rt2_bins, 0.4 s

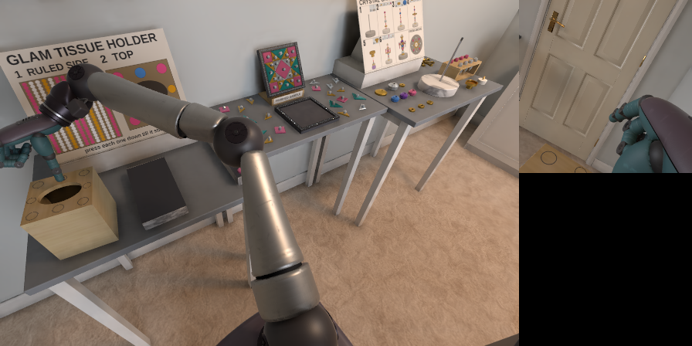R 575 323 200, -25 42 -87, 0 90 43, 72, tips 15 -12 123, 15 105 124, 6 43 75, -10 39 67, -21 39 61. Base. Camera 11 110 578, 59 -38 -71, -54 -84 0

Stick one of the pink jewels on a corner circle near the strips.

0 123 92 123 118 126 111 137 128 143 125 128 111 122 128 128 128 128 129 128 128 128 128 128 128 128
